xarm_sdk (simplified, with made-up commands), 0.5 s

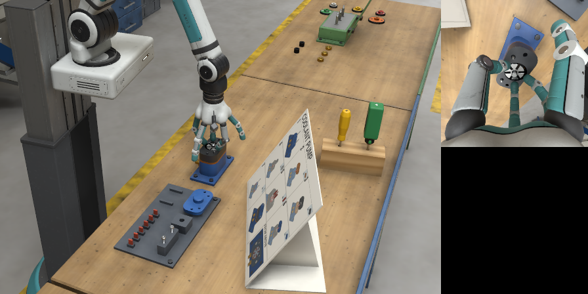R 458 -65 101, 1 4 -100, -81 59 2, 37, tips 0 -25 146, 89 -29 145, 15 22 146, -16 22 147, -89 -29 145. Base. Camera 853 -1444 1020, -22 81 -55, 96 28 3
arm.set_servo_cartesian([458.1, -65.4, 101.2, 179.0, 2.0, -126.0])
arm.set_gripper_position(196)
arm.move_thumb(0.0, -25.1, 146.0)
arm.move_index(89.3, -28.9, 144.7)
arm.move_middle(15.1, 21.8, 146.0)
arm.move_ring(-15.8, 22.1, 146.9)
arm.move_little(-89.0, -29.1, 144.9)
base.move(0.0, 0.0, 0.0)

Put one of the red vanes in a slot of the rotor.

arm.set_servo_cartesian([457.7, -65.2, 109.3, 179.0, 2.0, -126.0])
arm.set_gripper_position(240)
arm.move_thumb(0.0, -29.7, 146.5)
arm.move_index(110.9, -36.1, 130.5)
arm.move_middle(17.3, 24.8, 146.2)
arm.move_ring(-17.9, 24.7, 146.9)
arm.move_little(-109.6, -35.6, 132.0)
